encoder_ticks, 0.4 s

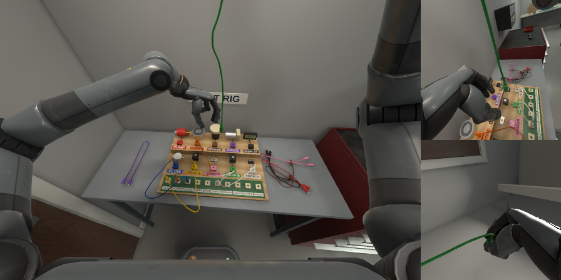R joints 78 46 -9 112 69 -58 1, 526 -25 771, 73 53 -43, 1 62 78, 4, tips 16 35 123, 24 56 124, 6 54 124, -14 43 56. L joints 65 60 -49 117 97 -62 19, 507 8 314, -26 -19 -95, -58 81 0, 37, tips 17 -20 124, 26 -73 125, 6 -74 125, -13 -40 67. Torso joints 750. Base. Head 0 49. Camera 129 0 643, 66 0 -75, 0 -100 0
2937,2575,1940,3321,2828,1393,2055,4,16,35,123,24,56,124,6,54,124,-14,43,56,2793,2736,1487,3383,3156,1342,2270,37,17,-20,124,26,-73,125,6,-74,125,-13,-40,67,750,0,0,2048,2048,2601

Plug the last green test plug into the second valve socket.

2934,2576,1942,3323,2829,1394,2055,0,18,45,120,23,49,122,6,50,123,-13,43,56,2808,2713,1471,3374,3137,1343,2290,37,17,-20,124,26,-73,125,6,-74,125,-13,-40,67,751,0,0,2048,2048,2601
